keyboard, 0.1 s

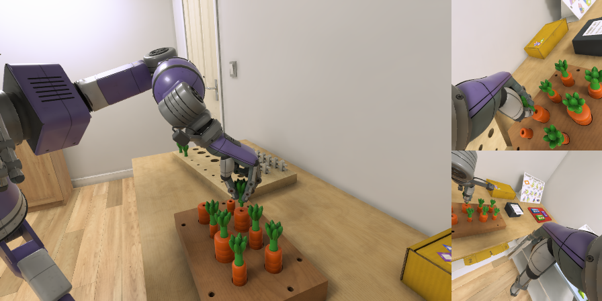R -315 109 296, 0 100 0, 84 0 -55, 96, tips 15 -12 123, 21 106 124, 4 106 125, -13 107 122. L 19 259 464, 0 100 6, -100 1 -5, 3, tips 14 -36 124, 24 -54 126, 6 -55 125, -10 -42 56. Base. Camera 391, -2 32 95, 100 5 0

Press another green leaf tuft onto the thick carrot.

L> f5 x3
